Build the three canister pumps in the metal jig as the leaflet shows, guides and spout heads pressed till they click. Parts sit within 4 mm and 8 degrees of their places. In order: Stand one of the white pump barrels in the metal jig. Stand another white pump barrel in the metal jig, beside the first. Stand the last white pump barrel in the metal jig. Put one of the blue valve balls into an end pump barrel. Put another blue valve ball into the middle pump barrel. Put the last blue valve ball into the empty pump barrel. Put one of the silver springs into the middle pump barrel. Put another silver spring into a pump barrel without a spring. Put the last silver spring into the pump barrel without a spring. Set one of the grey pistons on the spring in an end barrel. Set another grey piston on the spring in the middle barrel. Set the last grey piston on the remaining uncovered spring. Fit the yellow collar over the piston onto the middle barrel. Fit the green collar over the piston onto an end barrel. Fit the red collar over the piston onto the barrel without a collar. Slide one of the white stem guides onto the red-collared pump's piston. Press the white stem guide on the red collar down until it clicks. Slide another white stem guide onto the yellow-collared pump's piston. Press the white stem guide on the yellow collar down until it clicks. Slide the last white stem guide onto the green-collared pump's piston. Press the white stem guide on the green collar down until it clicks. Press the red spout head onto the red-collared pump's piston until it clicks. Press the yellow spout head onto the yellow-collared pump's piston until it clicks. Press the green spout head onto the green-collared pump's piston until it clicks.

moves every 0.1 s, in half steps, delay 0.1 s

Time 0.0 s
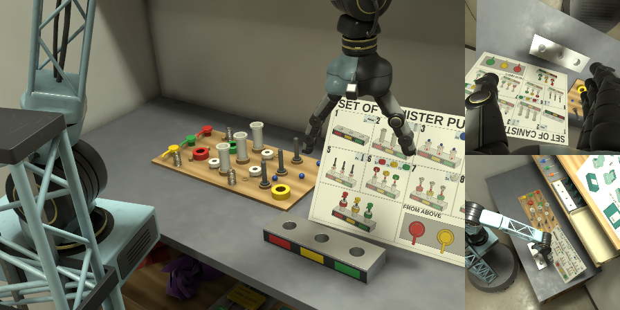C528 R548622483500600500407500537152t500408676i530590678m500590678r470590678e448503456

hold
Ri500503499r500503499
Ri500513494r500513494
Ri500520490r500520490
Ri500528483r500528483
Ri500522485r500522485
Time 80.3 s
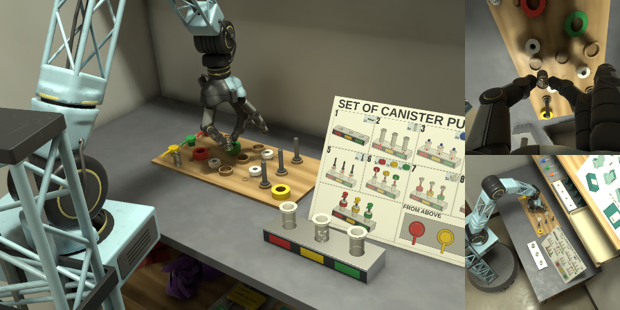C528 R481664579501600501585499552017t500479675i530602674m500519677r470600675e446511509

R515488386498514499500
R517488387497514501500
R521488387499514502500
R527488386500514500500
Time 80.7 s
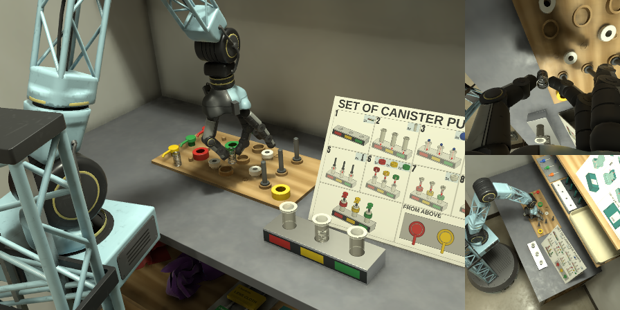C528 R484662556501600501590498544017t500479675i530602674m500519677r470600675e441505495

R529490387498516499500
R535490389498514499500
R543490394498514499500
R554488396498516499500
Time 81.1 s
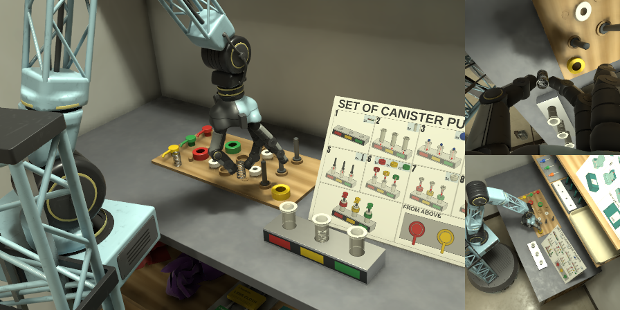C528 R491660533502600501594497534017t500479675i530602674m500519677r470600675e436501485

R563490405497518501500
R573490411498520499500
R578492417498518499500
R574492424498514499500
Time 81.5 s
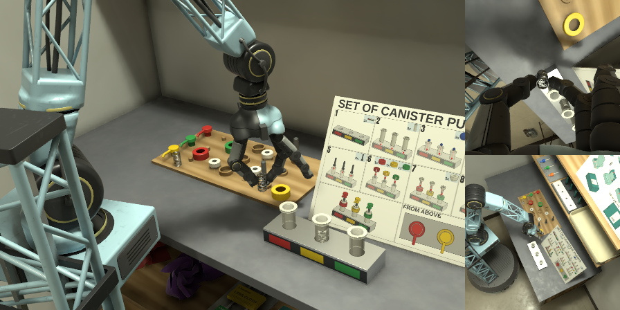C528 R505658515502600501598497522017t500479675i530602674m500519677r470600675e438501480

R561494440498510499500
R542494458498506499500
R523496477
R509498489498502499500
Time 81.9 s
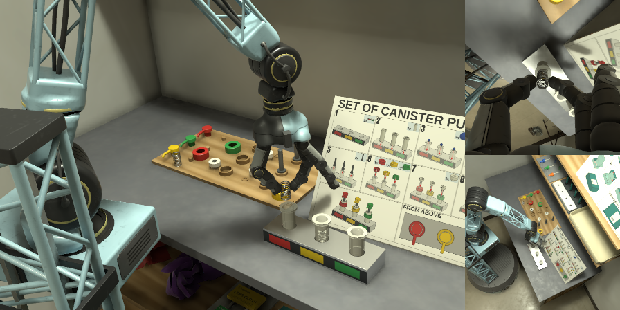C528 R514657506502600501598498517017t500479675i530602674m500519677r470600675e442502478

hold
hold
R499500502
hold
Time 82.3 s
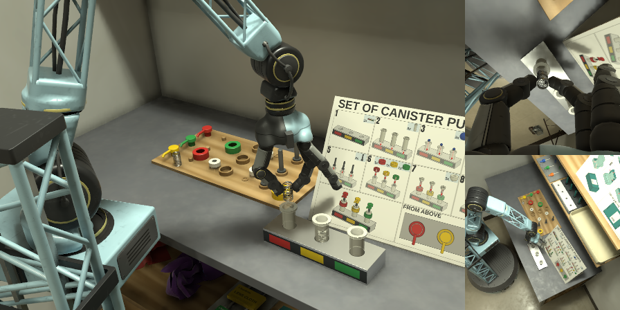C528 R514657505503600500599497517017t500479675i530602674m500519677r470600675e442502478

R499508502
R499514502
R499520502499500502500
R500520500e522506500
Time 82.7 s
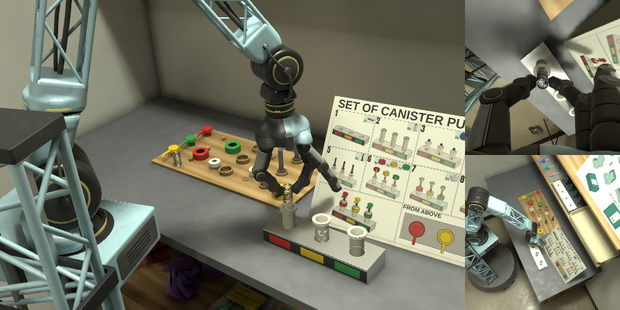C528 R514660506502600500599498517017t500479675i530602674m500519677r470600675e444503479

R500522500e522506500
R498522499e519506503
R499520502
R500516500
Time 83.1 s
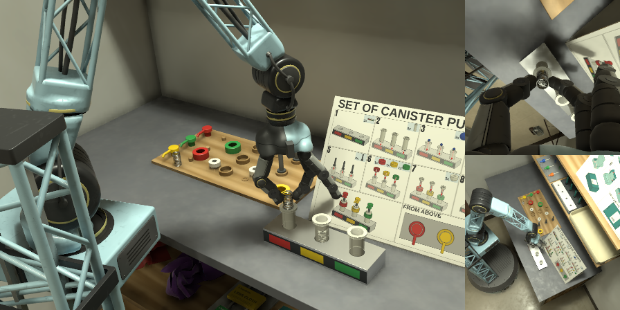C528 R514664506502600499599498517017t500479675i530602674m500519677r470600675e448504480

R501510498
R498504499
hold
hold
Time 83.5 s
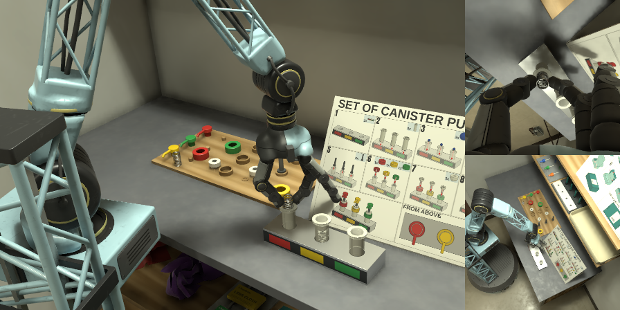C528 R514665506502600500599498517017t500479675i530602674m500519677r470600675e449504480

hold
Rt500505498i500503498m500492497
R500498500t500499500i500501500m500499500
Rm500501500
hold
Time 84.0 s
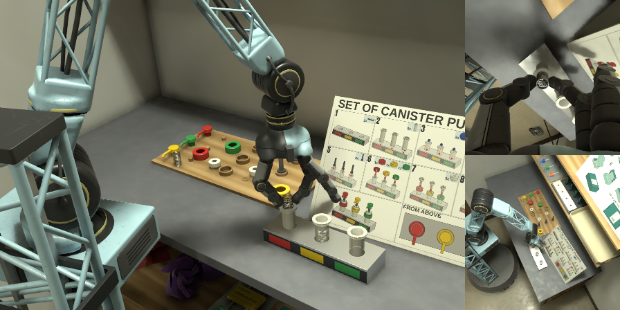C528 R514665506502600500599498517019t500478675i530601674m500520678r470600675e449504480

Rt500499500m500501500
Rr500502499
Rt500494500i500505497m500505500r500506497
R500496500t500497500i500508495m500502500r500509495
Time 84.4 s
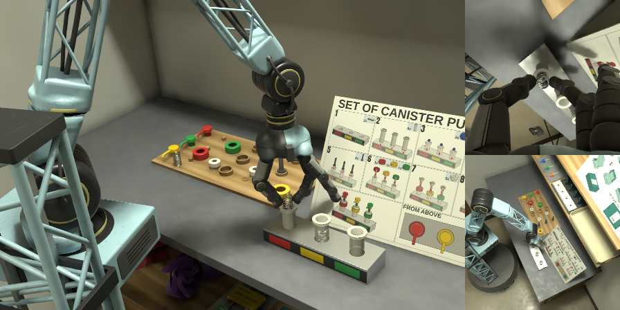C528 R514665506502600500599498517022t500476675i530602674m500522678r470601674e449504480

R500484500t500495500i500511493m500505500r500510493
R499466502t500496500i500513491m500504500r500509494
R494442506i500510492r500509493
R483432518i500510492r500511491
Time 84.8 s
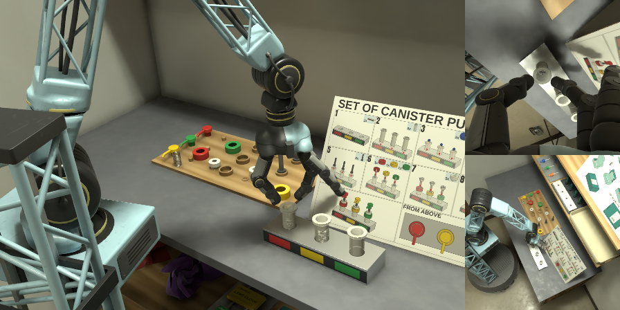C528 R514661506502600500599498517032t500471676i530614666m500527678r470613667e443502478

R459450547i500508493m500501500r500509492
R437478574r500511490
R427504589i500502498
R426514590i500504496r500508493
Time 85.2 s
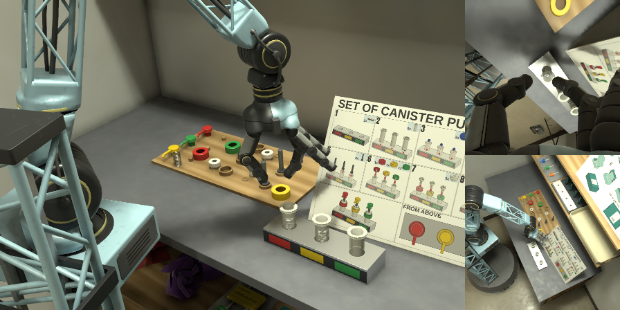C528 R505652516502600499599498517035t500470676i530621660m500528678r470619662e434500478

R426522590r500505496
R428524591503500502500r500505496
R428526591503500502500r500501499
R429526590i500503497
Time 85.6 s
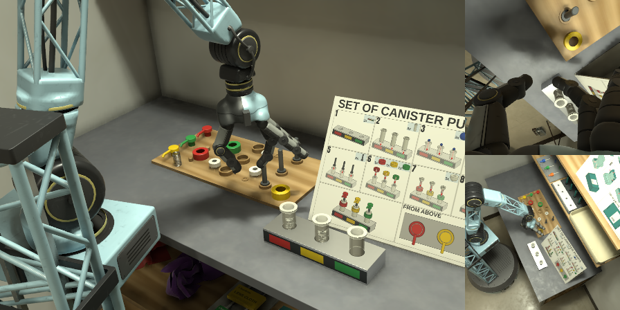C528 R491656534502600500599498516035t500470676i530621660m500528678r470625657e434501485

R431526591r500501499
R431524594
R431522591
R431522591i500503497e512516551
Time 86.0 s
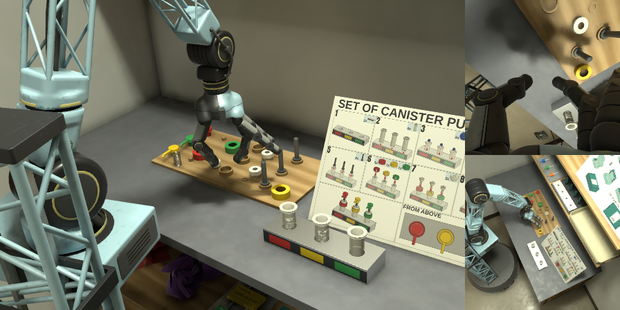C528 R477661553501600500599499516035t500470676i530620661m500528678r470623659e435503495

R431524591
R434524593
R431524594i500503497
R431522594
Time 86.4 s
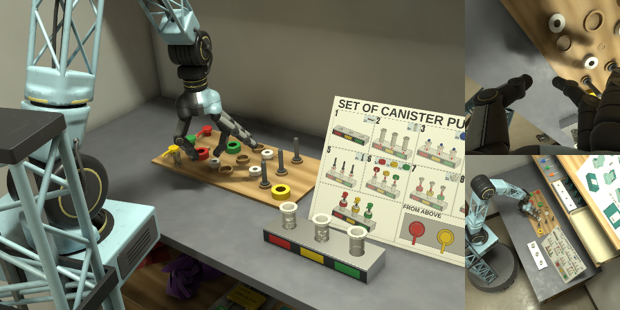C528 R463666571501600500599499516035t500470676i530619662m500528678r470623659e436507507

R432522592i500503497
R435522591i500506494
R437520585
R446518575
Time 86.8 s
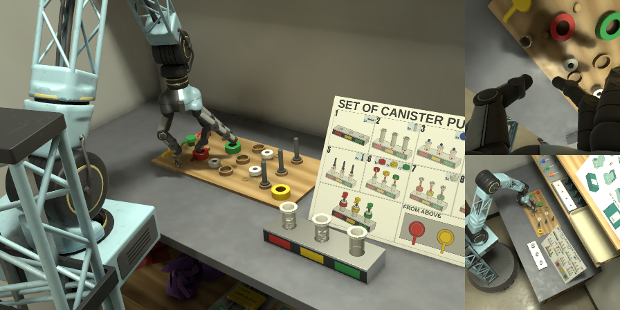C528 R449671590501600500599499516035t500470676i530618663m500528678r470623659e434513521

R460512553
R476508532
R491502513502500501500
hold
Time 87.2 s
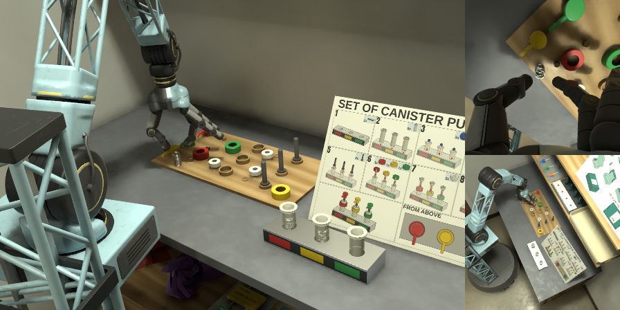C528 R442673600501600500599499516035t500470676i530619662m500528678r470623659e432516527

hold
R500500500
hold
R497506498
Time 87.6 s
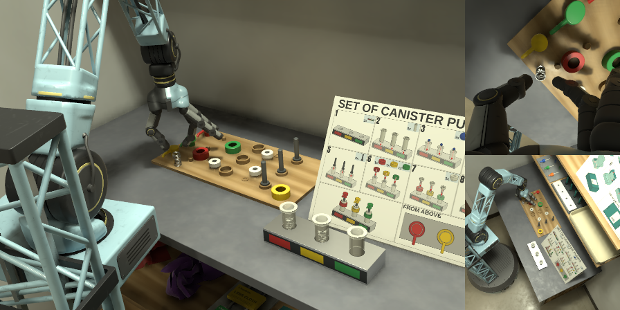C528 R442673600500600500599500516035t500470676i530619662m500528678r470623659e432516527

R494514494
R496526492
R499534494r500502498
R499534497t500503500m500496500
